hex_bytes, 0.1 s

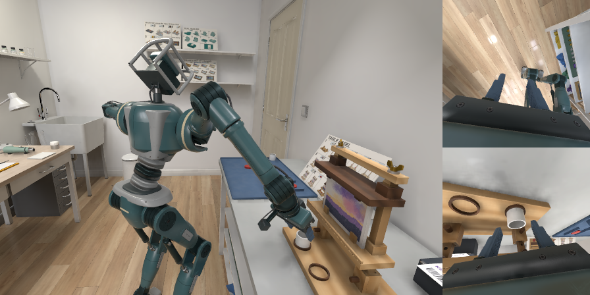R 258 424 583, 49 81 32, -56 1 83, 60. L -387 348 1436, 0 100 -1, 82 0 -57, 46. Base. Camera 514, 1 28 96, 100 -3 0

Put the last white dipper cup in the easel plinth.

7FF8017E5800800800737800800800800800800954800800800
